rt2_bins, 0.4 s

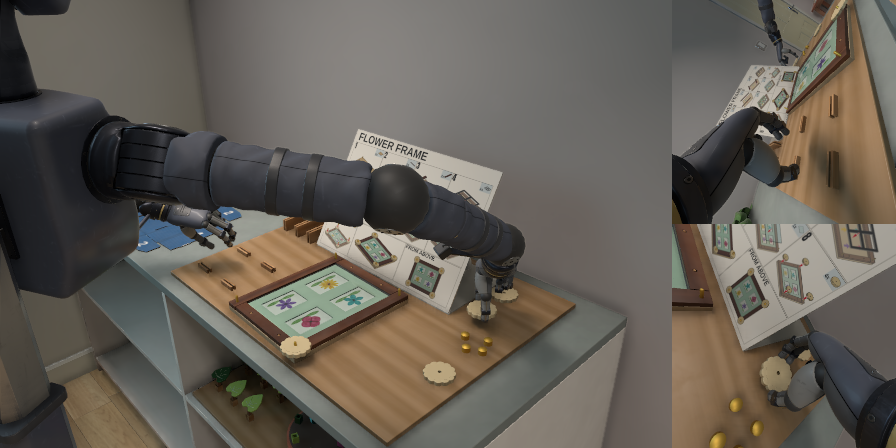R 470 -630 49, 0 0 -100, 98 21 0, 51, tips 15 12 124, 24 79 125, 6 77 125, -10 41 59, -21 40 54. L 500 1 76, 45 -36 -82, 4 92 -38, 48, tips 15 -15 124, 23 -78 125, 6 -79 125, -10 -40 66, -21 -39 60. Base. Camera -574 -769 748, 82 36 -44, 38 -93 -5

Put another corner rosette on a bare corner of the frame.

0 108 171 150 128 129 145 158 128 128 128 128 128 128 128 128 128 127 129 126 127 129 126 128 128 128 128 128 128 125 128 128 128 128 128 128 128 128 128 128 128 128 128 128 128 128 128 128
